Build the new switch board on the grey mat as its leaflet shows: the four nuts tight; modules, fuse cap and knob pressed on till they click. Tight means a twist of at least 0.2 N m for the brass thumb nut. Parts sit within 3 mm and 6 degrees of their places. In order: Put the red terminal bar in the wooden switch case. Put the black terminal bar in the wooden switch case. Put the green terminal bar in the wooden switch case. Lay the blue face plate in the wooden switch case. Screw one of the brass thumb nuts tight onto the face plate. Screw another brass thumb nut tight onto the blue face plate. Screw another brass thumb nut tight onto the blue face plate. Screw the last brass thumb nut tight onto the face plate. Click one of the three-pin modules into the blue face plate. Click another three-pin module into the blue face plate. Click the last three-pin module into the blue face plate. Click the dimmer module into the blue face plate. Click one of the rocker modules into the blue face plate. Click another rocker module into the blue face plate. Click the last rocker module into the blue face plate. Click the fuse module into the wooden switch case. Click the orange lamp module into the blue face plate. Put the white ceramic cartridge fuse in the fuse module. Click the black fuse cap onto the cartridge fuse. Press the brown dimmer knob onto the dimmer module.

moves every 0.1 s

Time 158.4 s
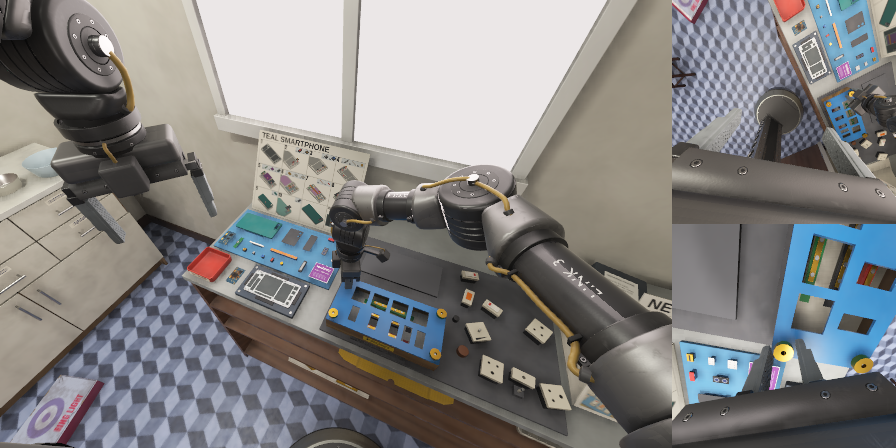C548 R507666351499600500516500401031e552565323 L439567313500600500590500544110e383488285

R500500500500434500500
R500500500500434500500e495491500
R500499500501434500500e499496500
R500500500500434501500e501501500
R500500500500434500500e499501500
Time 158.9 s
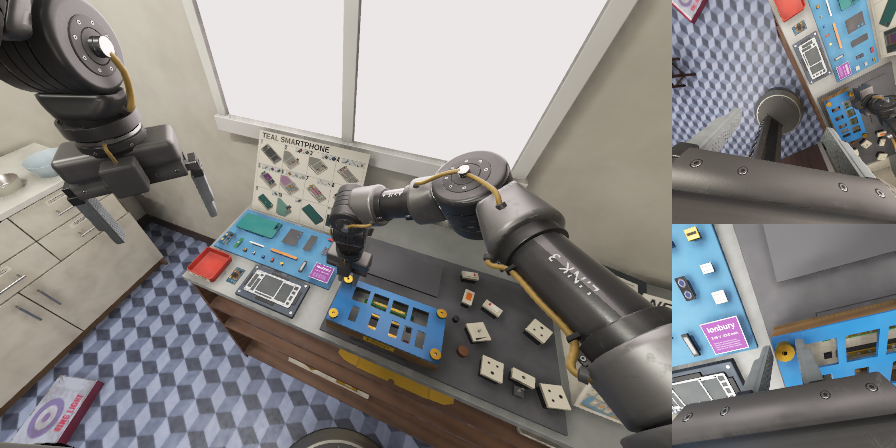C548 R507666351500600500596500472031e549561323 L439568313500600500590500544110e383488285

R501500500500434500500e500500500
R500499500500434500500e499499500
R500500500500434500500e500501500
R500500500500434500500e499500500
R500500500500434501500e501498500
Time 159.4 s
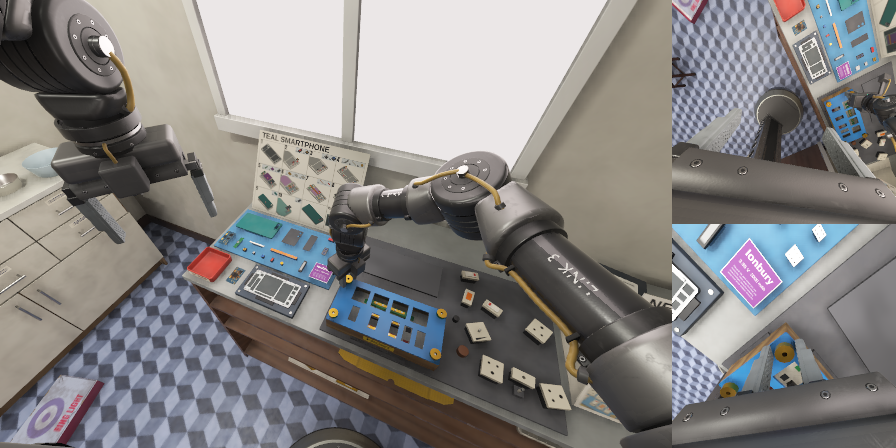C548 R507666352500600500567500574031e549561323 L439568313500600500590500544110e384488285

R500500500500434501500e501501501
R500500500500434500500e502501499
R500500499500434500500e500501500
R500500500500434500500e498497500
R500500500500436500500
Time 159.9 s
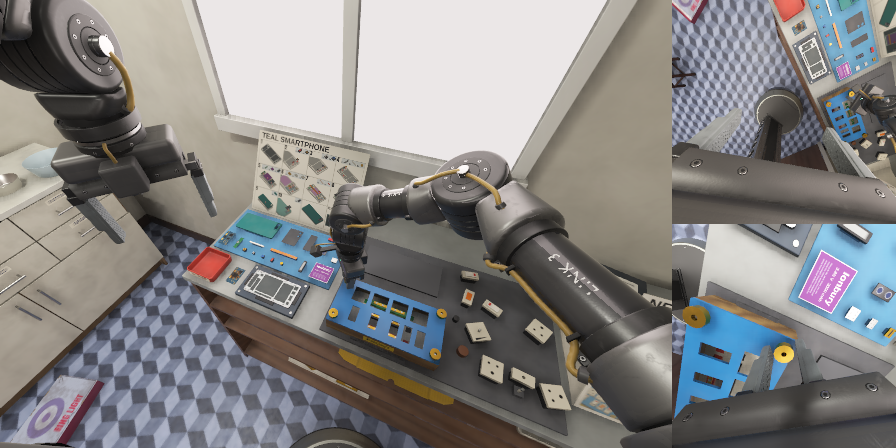C548 R507666352500600500462500593031e549561323 L439568313500600500590500544110e383488285

R500500500500449500500
R500499500500464500483
R501499500500482500500
R501500499500493500500
hold
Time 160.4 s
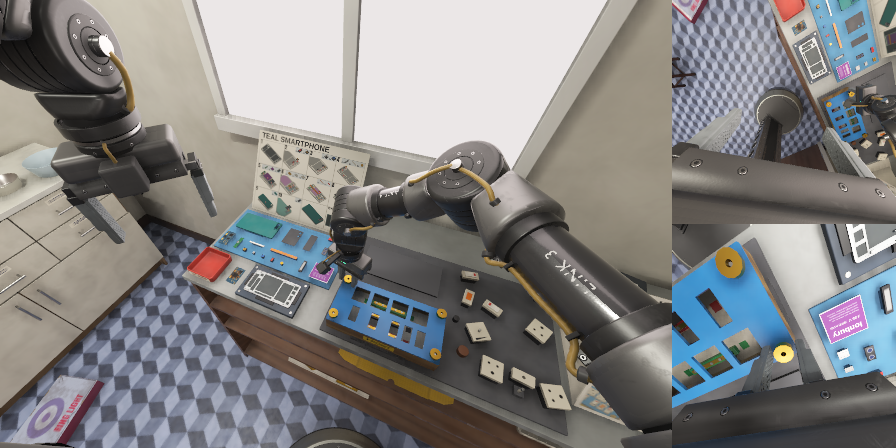C548 R507666351500600500420500559031e547557323 L439568313500600500590500544110e384488285

R500500500
hold
hold
hold
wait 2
R500500500500525500500
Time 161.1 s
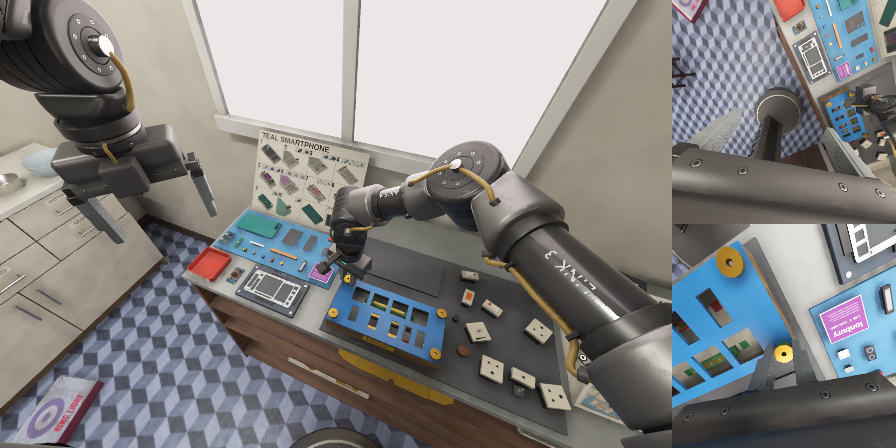C548 R507666351500600500420500559022e547557323 L439567313500600500590500544110e383488285

R500500500500550500500
R500500500500565500500
R500500500500566500500
R500500500500566500500
R500500500500567500500
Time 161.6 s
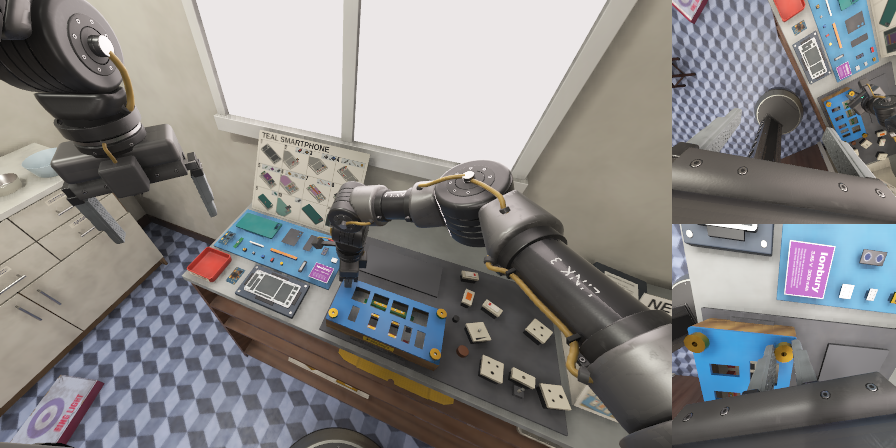C548 R507666351500600500516500599022e551564323 L439567313500600500590500544110e383488285

R499500500500566500500
R499500500500566500500
R499500500500565500500
R499500500500566500500
R499500500500566500500
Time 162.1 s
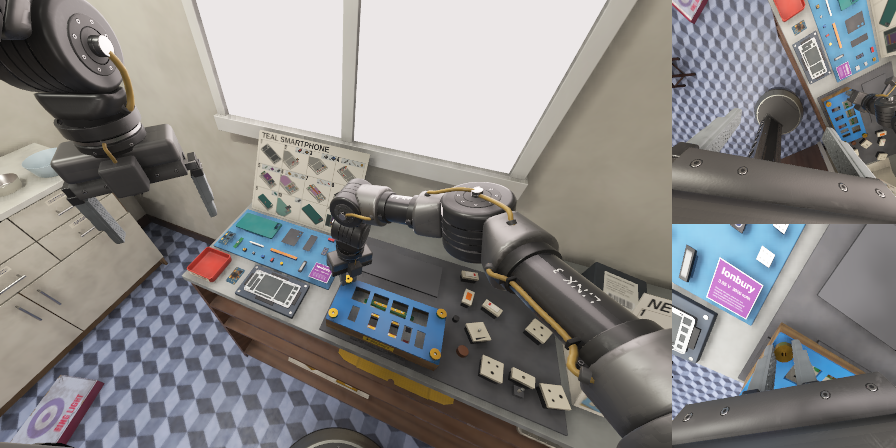C548 R507666352500600500596500528022e553573321 L439567313500600500590500544110e383488285

R499500500500566500500e501509498
R499500500500566500500e501503499
R499500500500565500500e500500500
R499500500500566500500e502501499
R499500500500566500500e500500500
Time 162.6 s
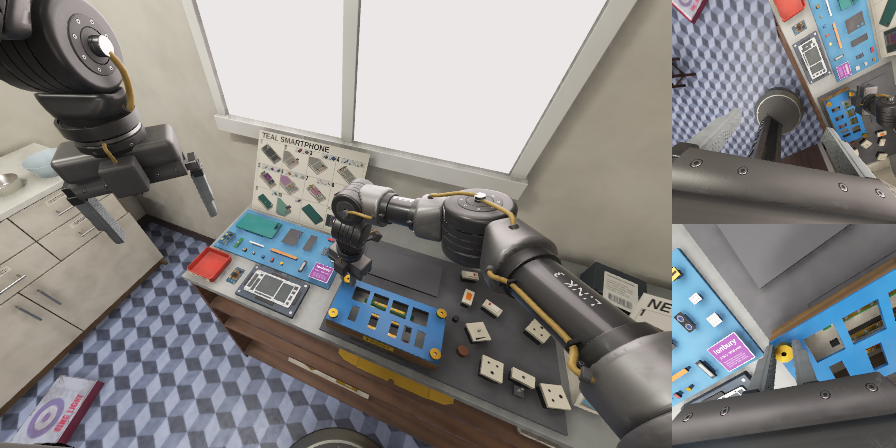C548 R507666352500600500567500426022e554575321 L439567313500600500590500544110e383488285

R499500500500566500500e500500500
R499500500500566500500e500500500
R499500500500566500500e500500500
R499500500500566500500e499499500
R499500500500566500500e499500500
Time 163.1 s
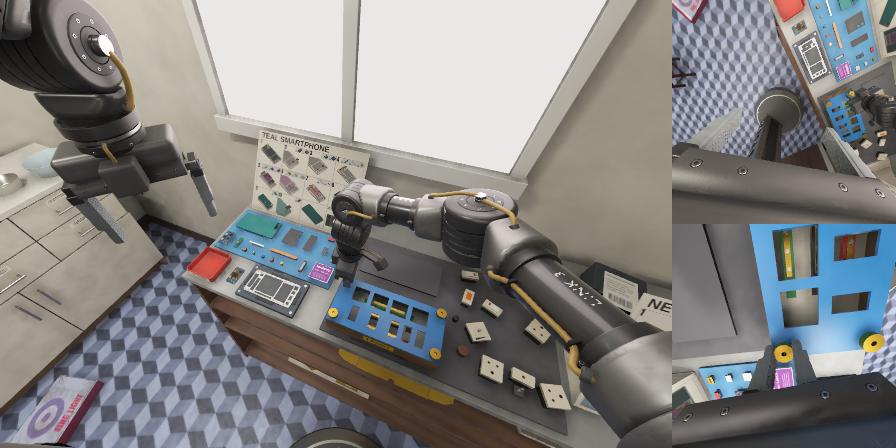C548 R507666352500600500473500404022e554575321 L439567313500600500590500544110e383488285

R499500500500566500500e498501500
R499500500500566500500e499500500
R499500500500564500500
R499500500500551500500
R499500500500535500514
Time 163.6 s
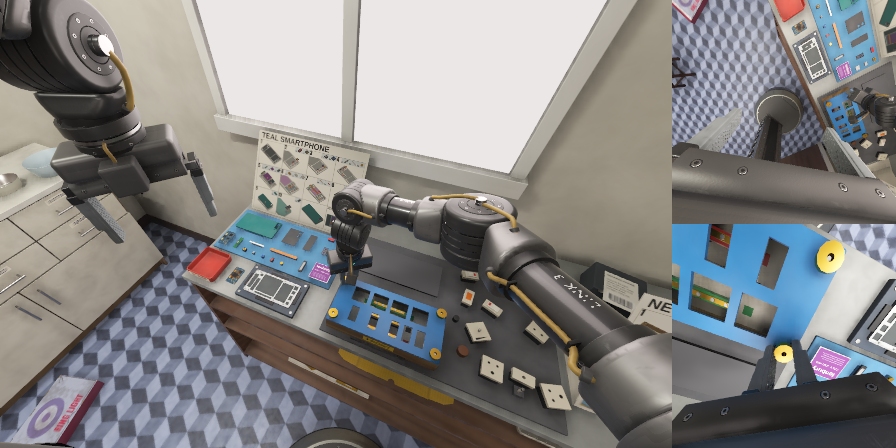C548 R507666351500600500402500481022e554577320 L439567313500600500590500544110e383488285

R499500500500518500509
R499500500500507500500
hold
hold
hold
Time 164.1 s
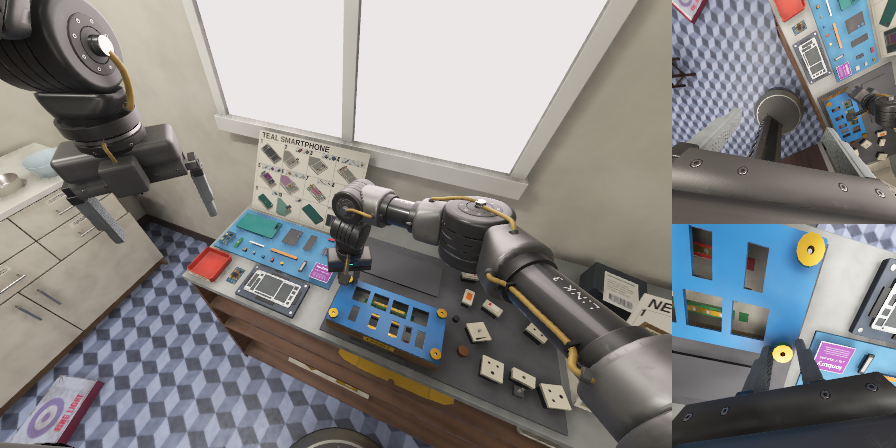C548 R507666352500600500400500492031e554578320 L439567313500600500590500544110e383488285

R501500500500496501500
R500500500500475500500
R500499500500452500500e499487503
R500499500500438500500
R501500500500434500500
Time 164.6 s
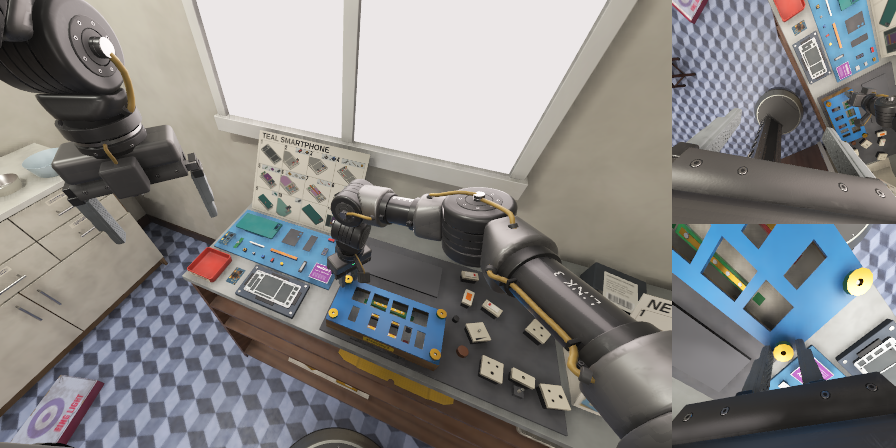C548 R507666352500600500418500443031e554575321 L439568313500600500590500544110e383488285

R500500499500433500500
R500500500500434500500e497483503
R500500500500435500500
R500500500500434500500
R500499500500434500500
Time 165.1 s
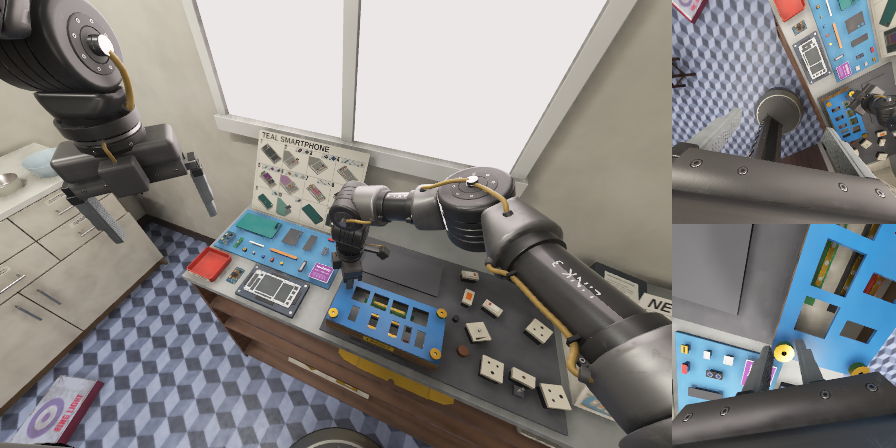C548 R507666352500600500516500401031e552567322 L439567313500600500590500544110e383488285

R500499500500433500500e491482502
R500499500500434500500
R500500499500434500500e495489500
R501500500500434500500e499497500
R500500500500434501500e501498500
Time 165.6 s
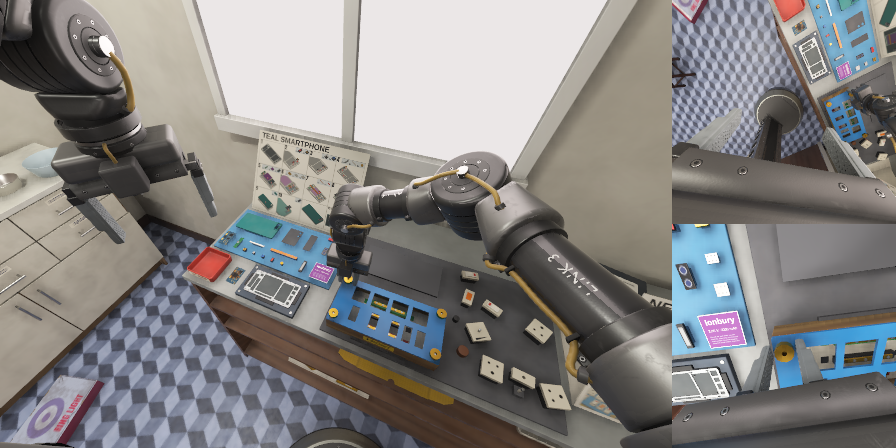C548 R507666352500600500598500483031e549561323 L439568313500600500590500544110e384488285

R500500500500434501500e501498500
R500500500500433500500e499502500
R500500500500434500500e501503499
R500500500500434500500e501501499
R500500500500434500500e501500499
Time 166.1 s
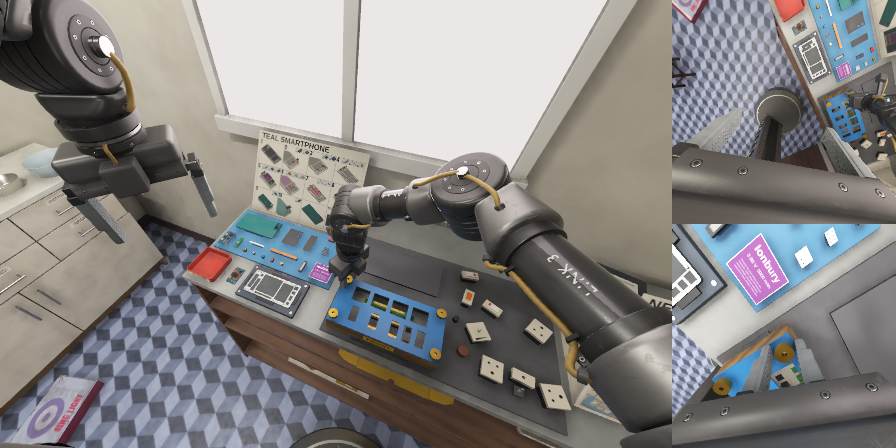C548 R507666352500600499567500574031e549561323 L439568313500600500590500544110e383488285

R500499500500434500500e501499499
R500499500500434500500e501498499
R500500500500434500500e501499499
R500500500500434500500e501498499
R500500500500437500500
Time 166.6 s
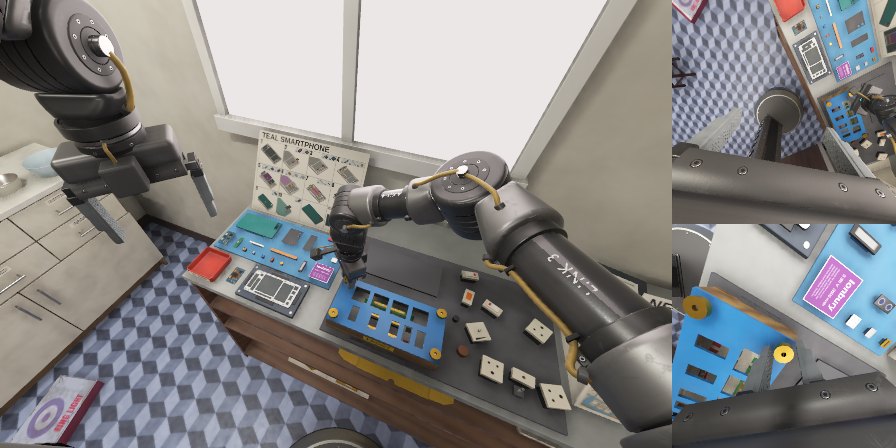C548 R507666352500600500452500588031e549561323 L439567313500600500590500544110e383488285

R500500500500448500500
R500500499500464500483
R500500500500482500500
R501500500
hold
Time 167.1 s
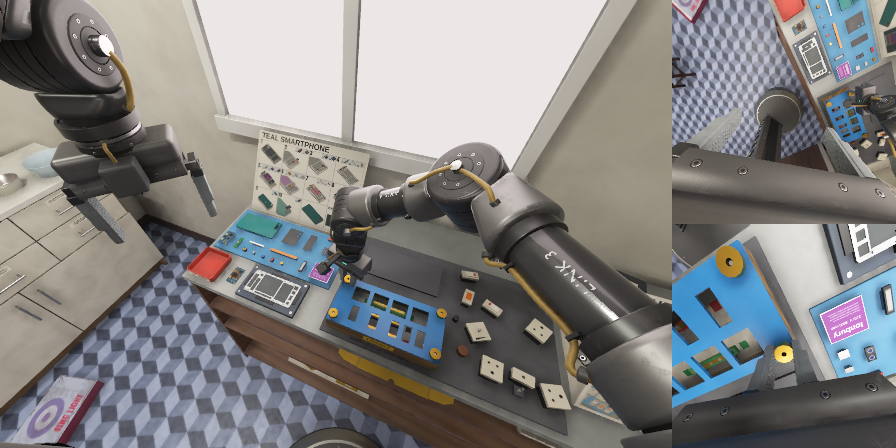C548 R507666352500600500419500559023e547558323 L439567313500600500590500544110e383488285

hold
hold
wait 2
R500500500500525500500
R500500500500550500500
R500500500500565501500
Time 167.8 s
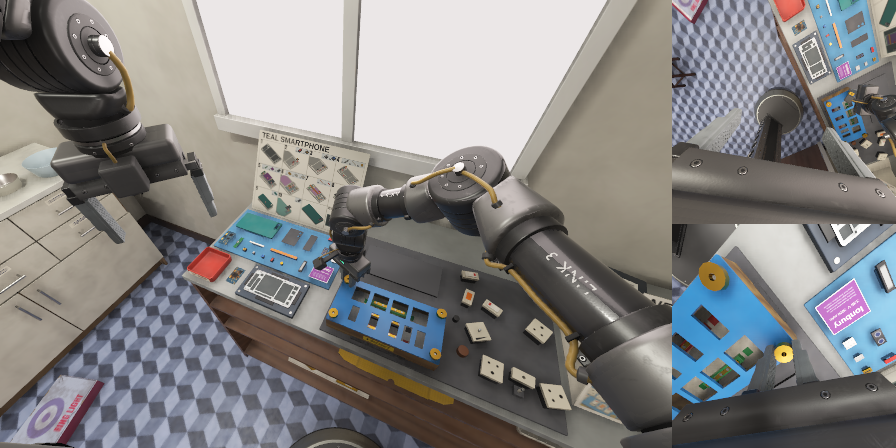C548 R507666351501600500442500581022e548560323 L439567313500600500590500544110e383488285

R500500500500566501500
R500500500500566500500
R500500500500566500500
R499500500500566500500
R499500500500566500500
